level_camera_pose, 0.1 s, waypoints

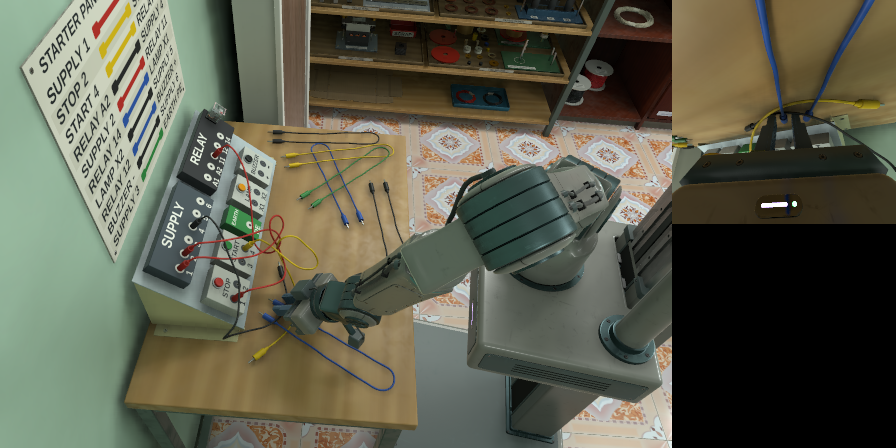R -51 874 515, -61 70 37, -51 0 -86, 21. Base. Camera 1692, 4 77 64, 100 -6 0
R487718379439570537449500414021 B500500500

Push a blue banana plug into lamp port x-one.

R487719379439570537449500414021
